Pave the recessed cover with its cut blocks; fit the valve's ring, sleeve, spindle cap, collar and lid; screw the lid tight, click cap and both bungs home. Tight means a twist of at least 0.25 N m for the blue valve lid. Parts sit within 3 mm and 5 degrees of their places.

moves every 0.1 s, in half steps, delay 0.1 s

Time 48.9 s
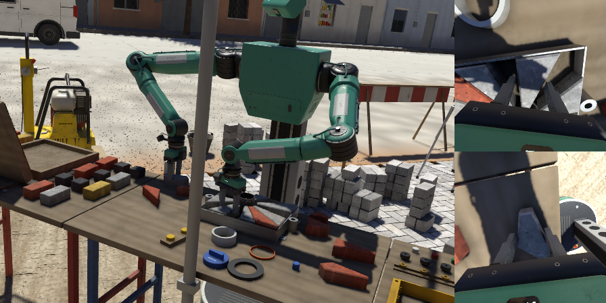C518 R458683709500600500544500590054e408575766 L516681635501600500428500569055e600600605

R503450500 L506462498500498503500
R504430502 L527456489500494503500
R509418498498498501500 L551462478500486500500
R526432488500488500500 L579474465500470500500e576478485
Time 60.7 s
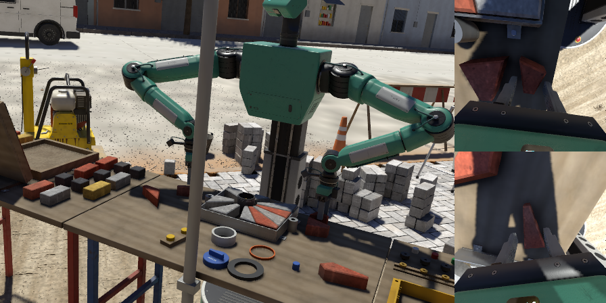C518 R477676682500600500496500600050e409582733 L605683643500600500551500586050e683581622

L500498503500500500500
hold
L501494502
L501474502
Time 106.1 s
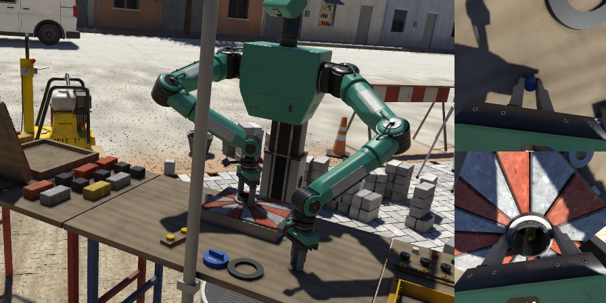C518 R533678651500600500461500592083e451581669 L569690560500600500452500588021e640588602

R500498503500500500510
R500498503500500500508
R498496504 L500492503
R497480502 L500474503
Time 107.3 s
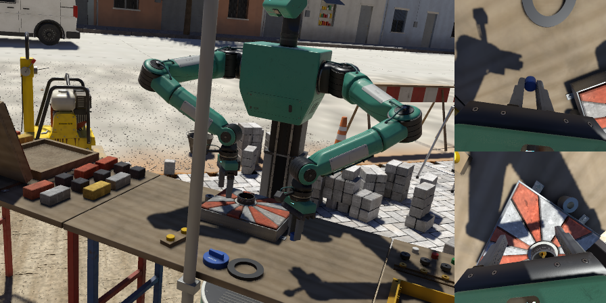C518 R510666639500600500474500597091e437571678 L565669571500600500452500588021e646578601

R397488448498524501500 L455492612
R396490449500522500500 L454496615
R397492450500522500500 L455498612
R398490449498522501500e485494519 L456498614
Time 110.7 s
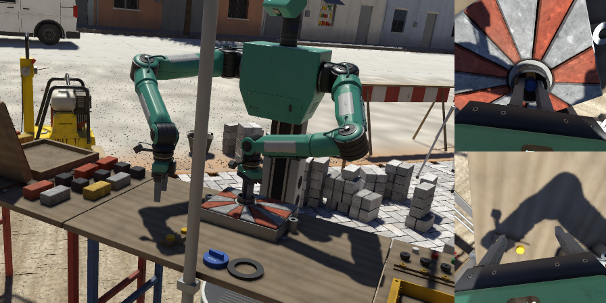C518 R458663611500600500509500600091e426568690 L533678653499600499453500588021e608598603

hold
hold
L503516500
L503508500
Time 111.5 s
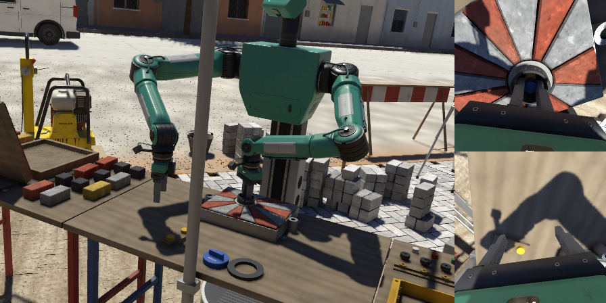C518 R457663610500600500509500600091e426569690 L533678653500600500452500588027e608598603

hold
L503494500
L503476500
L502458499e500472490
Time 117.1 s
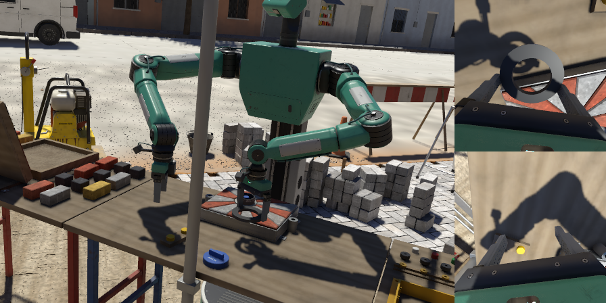C518 R457663610500600500509500600091e426568690 L535669606500600499435501576108e623584598

L503496623e480516503
L504496620e472516503
L504498620e466522505
L504500618e460526507
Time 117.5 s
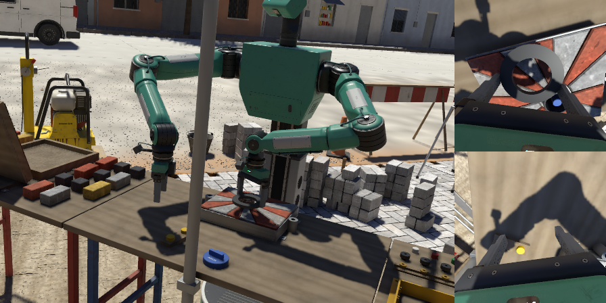C518 R457663610500600500509500600091e426568690 L535668633500600499435501576108e619587599

L504502608e458532511
L503508580e470530510
L503512553e479522509
L502508526e488510504
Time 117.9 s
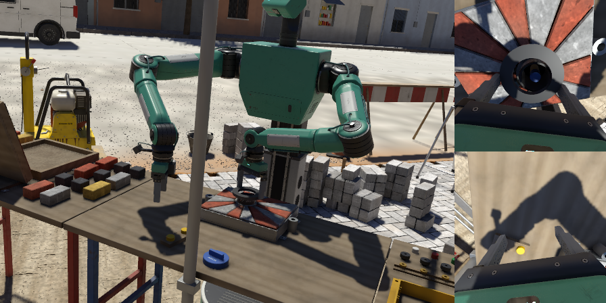C518 R457663610500600500509500600091e426568690 L536670653500600500435501576108e611594601

hold
hold
hold
L501506502
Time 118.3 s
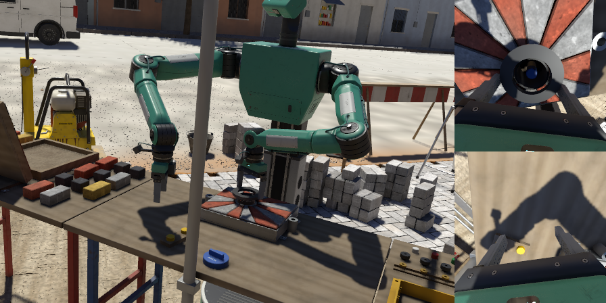C518 R457663610500600500509500600091e426568690 L536671655500600500435500576108e609595602

L503516500500500503500
L504522502
L504522502
L501518502
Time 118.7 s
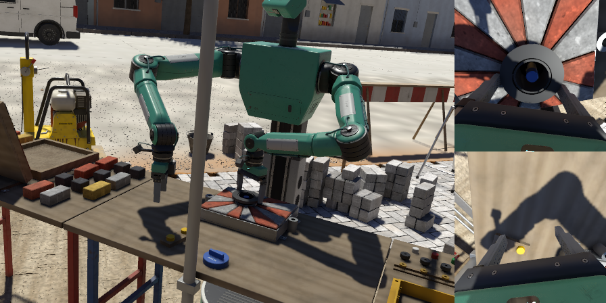C518 R457663610500600500509500600091e426568690 L536676655499600500435500576108e610597603

L501512502
hold
L501500502500500500510
hold
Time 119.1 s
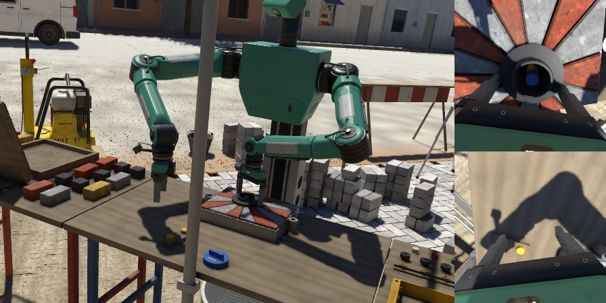C518 R457663610500600500509500600091e426568690 L536678655500600500435500576108e610599603

hold
L509496508
L515488513
L512474509
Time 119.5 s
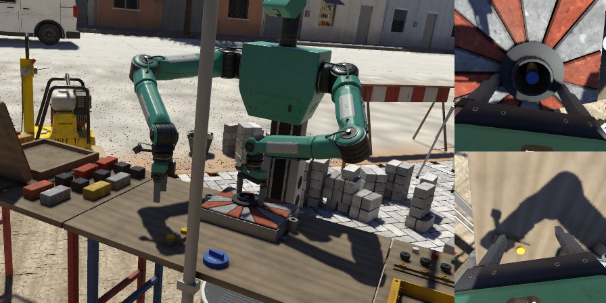C518 R457663610500600500509500600091e426568690 L537678656500600500435500576110e610599603

L502462496
L492460473500496500500
L486468448500490500500e510464487
L475478418500484500500
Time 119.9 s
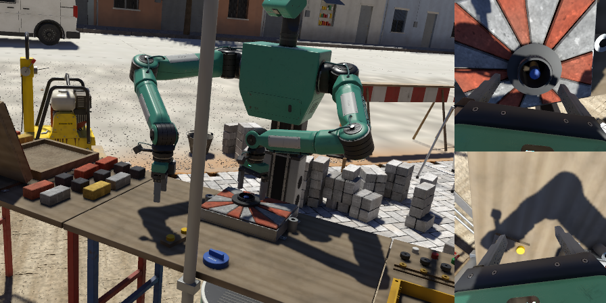C518 R457663610500600500509500600091e426568690 L536670652500600500433500574110e612596602

L470488397500478500484
L466494390500474500500
L466498390500470500500
L465502388500468500500
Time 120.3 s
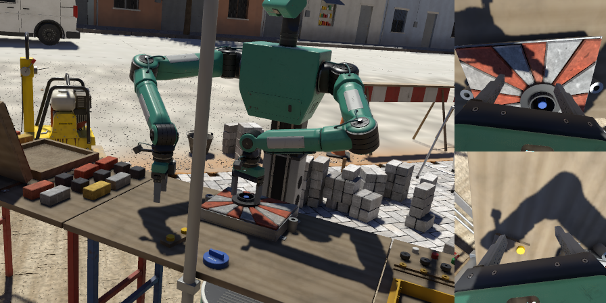C518 R457663610500600500509500600091e426568690 L529668630500600500421500561094e615590600

L466502390498468501500e486492498
L466502390498466501500
L465500388498464501500
L466500390498466501500
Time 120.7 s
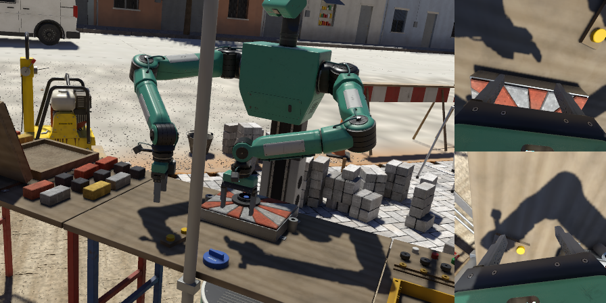C518 R457663610500600500509500600091e426568690 L521669605500600501408500539094e612589600

L464500387498468501500
L466504390500470500500
L466506393499470498500
L467512397497474500500
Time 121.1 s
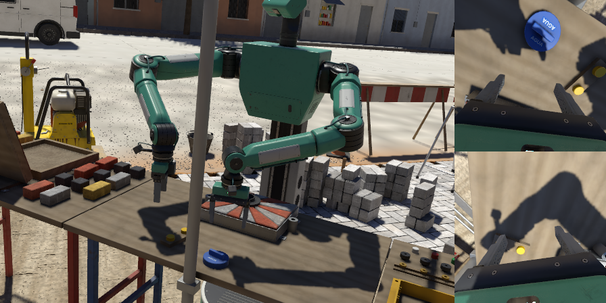C518 R457663610500600500509500600091e426568690 L513670580500600501401500516094e603590601

L470518405498480501500
L482524436498488501500
L490526467497494500500
L497518490497498500500
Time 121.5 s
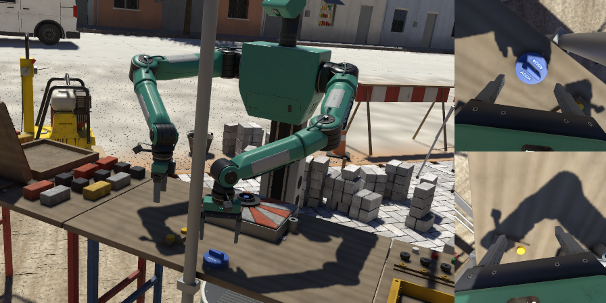C518 R457663610500600500509500600091e426568690 L507675562500600501400500502094e587592605

hold
L504498502
hold
hold
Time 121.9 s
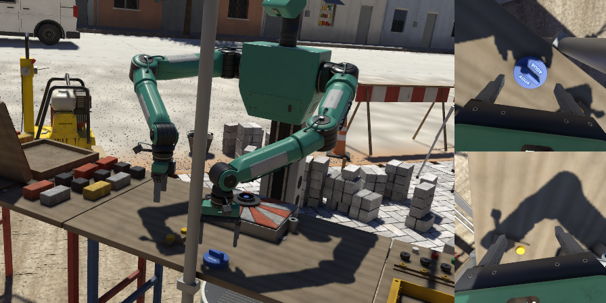C518 R457663610500600500509500600091e426568690 L507677561500600500400500502094e584593607

hold
L501514502
L501532502
L502548503
L504552502
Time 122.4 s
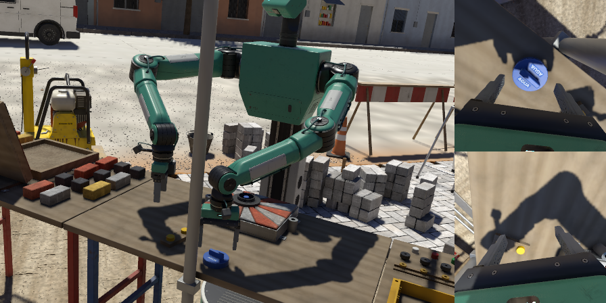C518 R457663610500600500509500600091e426568690 L507680561500600500400500502094e582595608

L502542503
L504528505
hold
L504500502498500501478
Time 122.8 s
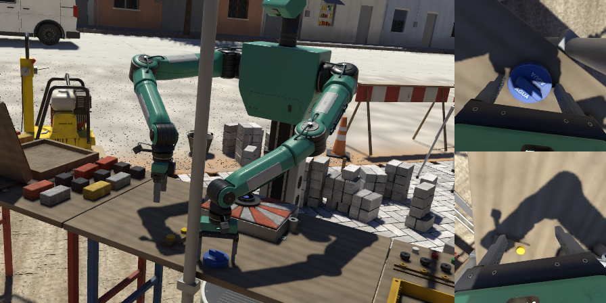C518 R457663610500600500509500600091e426568690 L507690561500600500400500502094e577600613

hold
L505498504
hold
L504494505
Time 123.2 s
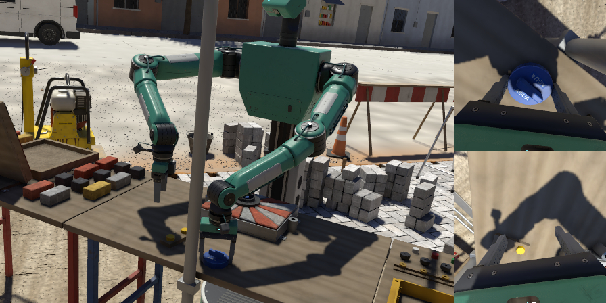C518 R457663610500600500509500600091e426568690 L507691561500600500400500502079e577600613

L502474503
L504446502500500500490
L504424502
L504414509
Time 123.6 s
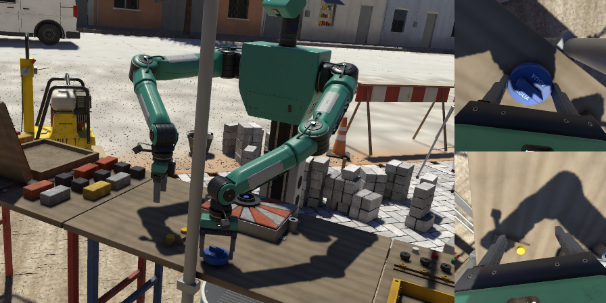C518 R457663610500600500509500600091e426568690 L507686561500600499400500502079e581598610

L507428530501498502500
L517452555
L527470588500496500500
L533480613500492500500
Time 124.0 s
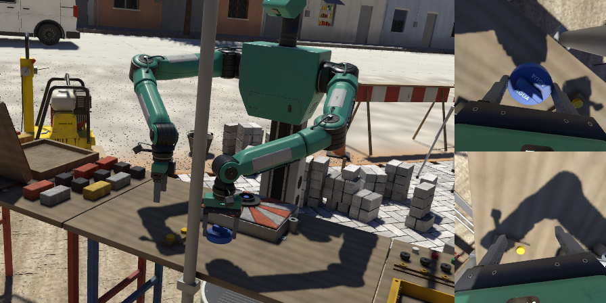C518 R457663610500600500509500600091e426568690 L509671567500600500400500501079e592590603

L536490623502490499500
R503498500500500500460 L537496625502488499500
R509504483500500500460 L536498626503488500500e538504497
R519514463500500500464 L534498627503488500500
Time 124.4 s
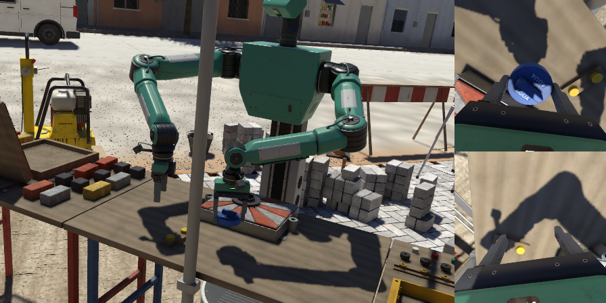C518 R457663610500600500509500600078e426568690 L516668592500600499400500494079e607590600

R533524435 L534500625500488500500
R543530415 L536500626500488500500
R548534408 L537500628503490500500
R543534412498502501500 L536500626503490500500
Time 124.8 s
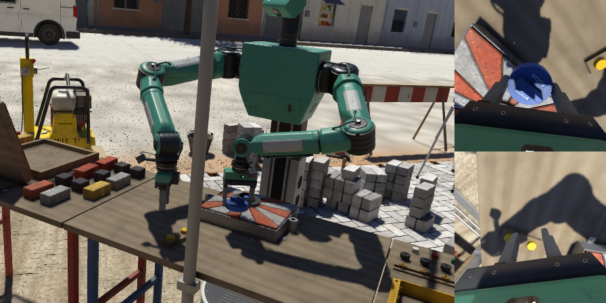C518 R464668597500600500509500600042e437574679 L523668619500600499401499485079e613592601

R533530435 L534500625502490499500e492524509
R519524463 L530502615502492499500e484524509
R508512484498500501500 L523506590e486526511
L515508559500498500500e490522510
